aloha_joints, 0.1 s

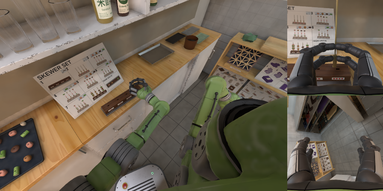R joints 47 -24 67 74 89 124 -6, 215 -616 100, -44 -61 -66, -1 74 -67, 126, tips 18 -74 147, 18 74 147, -18 74 147, -18 -74 147. L joints -56 22 32 30 62 90 -20, 610 -149 119, 94 33 0, 33 -94 0, 0, tips 18 7 130, 18 -6 131, -18 -11 131, -18 11 131. Torso joints 679. Base. Head -21 53. Camera 102 -29 667, 56 -21 -80, -36 -93 0
[-0.972, 0.380, 0.560, 0.523, 1.082, 1.563, -0.350, 0.00, 0.018, 0.007, 0.130, 0.018, -0.006, 0.131, -0.018, -0.011, 0.131, -0.018, 0.011, 0.131, 0.825, -0.426, 1.168, 1.296, 1.546, 2.156, -0.113, 1.00, 0.018, -0.074, 0.147, 0.018, 0.074, 0.147, -0.018, 0.074, 0.147, -0.018, -0.074, 0.147, 0.679, 0.000, 0.000, 0.000, -0.364, 0.925]

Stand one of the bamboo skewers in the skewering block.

[-0.969, 0.431, 0.530, 0.497, 1.106, 1.577, -0.326, 0.00, 0.018, 0.002, 0.128, 0.018, 0.005, 0.123, -0.018, 0.005, 0.121, -0.018, -0.007, 0.118, 0.825, -0.426, 1.168, 1.295, 1.547, 2.156, -0.113, 1.00, 0.018, -0.074, 0.147, 0.018, 0.074, 0.147, -0.018, 0.074, 0.147, -0.018, -0.074, 0.147, 0.679, 0.000, 0.000, 0.000, -0.364, 0.925]
